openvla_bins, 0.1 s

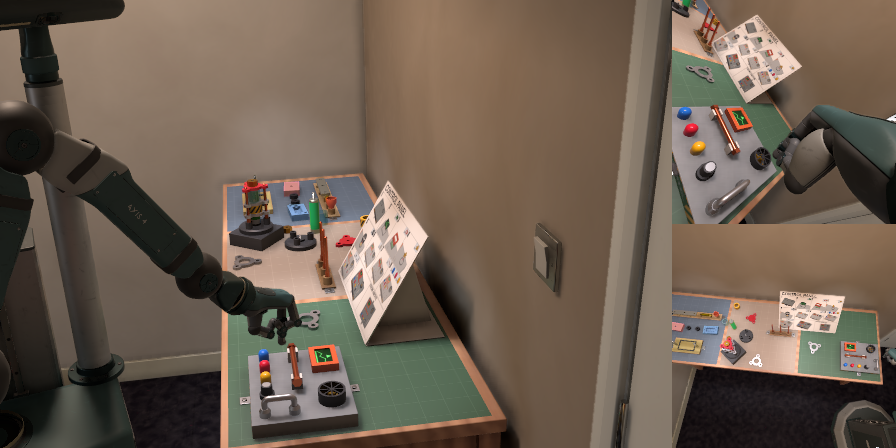R -99 211 1347, 19 87 46, 79 -41 45, 0, tips 21 44 80, 18 47 124, 6 43 74. Base. Camera 867, -4 -93 -36

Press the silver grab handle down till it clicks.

129 121 127 128 128 128 0 128 128 128 128 128 128 128 128 128 128 128 128
